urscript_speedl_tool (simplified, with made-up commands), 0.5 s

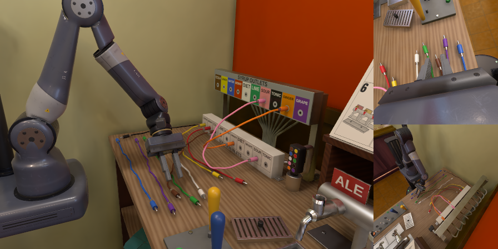R -36 390 685, 29 75 -59, -89 0 -45, 26. Base. Camera 1335, 0 32 95, 100 0 0

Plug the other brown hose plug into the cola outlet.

speedl(in_tool([-0.004, 0.000, 0.003, 0.00, 0.00, 0.00]), a=5)
rq_move(195)
set_base([0.000, 0.000, 0.000])
